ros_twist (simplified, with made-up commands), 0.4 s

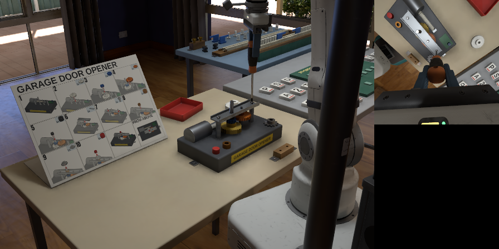R 499 -116 292, 1 0 -100, 94 -35 1, 31. Base. Camera -491 636 645, 80 -41 -44, -47 -88 -3

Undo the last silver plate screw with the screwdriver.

twist: {linear: {x: -0.006, y: 0.000, z: 0.000}, angular: {x: -0.02, y: 0.00, z: 2.10}}
gripper: {position: 0.022}
cmd_vel: {linear: {x: 0.000, y: 0.000}, angular: {z: 0.000}}
